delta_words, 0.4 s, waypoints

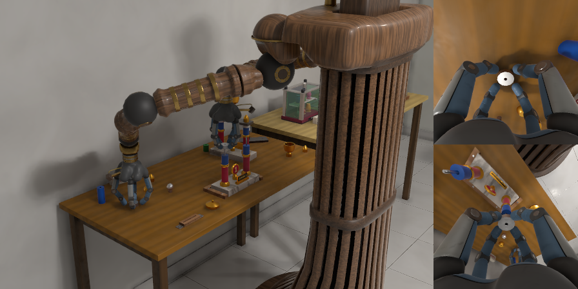R 29 774 2034, -1 100 0, -66 -1 -75, 35, tips 0 -26 179, 28 0 178, 0 28 179, -26 0 179. L -345 973 1906, 0 100 0, -100 0 -7, 50, tips 0 35 179, 35 0 179, 0 -34 179, -35 0 179. Base. Camera 1713, 0 36 93, 100 1 0

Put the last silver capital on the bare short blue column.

R right 1 down 2 tipaway 0 close 15t500502499i496500498m500496499r503500499 L right 1 down 4 tipaway 0 close 1t500498500i498500500m500502500r503500500 B500500500
